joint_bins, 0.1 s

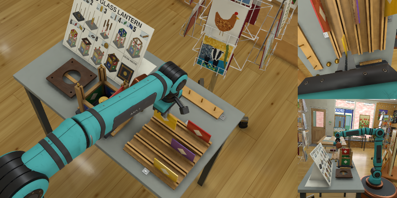R joints 7 1 102 0 77 -95, 660 -70 105, 0 0 -100, -100 2 0, 3. Camera 78 -397 1172, 46 32 -83, 62 -78 4

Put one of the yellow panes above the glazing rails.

126 127 120 128 137 130 0
